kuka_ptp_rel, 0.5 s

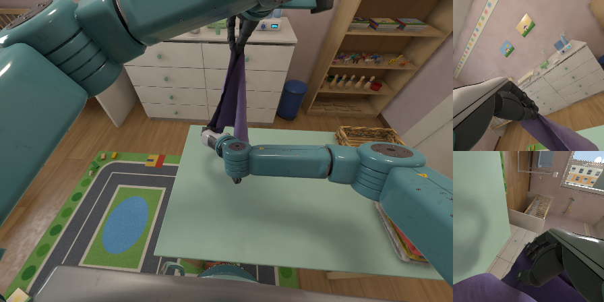R joints 71 11 -96 95 -3 -59 14, 553 64 932, 84 -20 -50, 23 97 0, 35, tips 15 22 125, 21 72 126, 4 72 125. L joints 105 3 -75 85 37 -112 84, 575 17 1210, 32 13 -94, -87 -35 -34, 0, tips 14 -42 126, 24 -48 125, 4 -51 127. Torso joints 327. Base. Camera 136 7 1375, 61 5 -79, 9 -100 0

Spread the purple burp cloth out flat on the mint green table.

R: PTP_REL {A1 0.20, A2 -0.40, A3 0.39, A4 0.10, A5 -0.34, A6 -1.19, A7 -0.03}
R: GRIP(34.7)
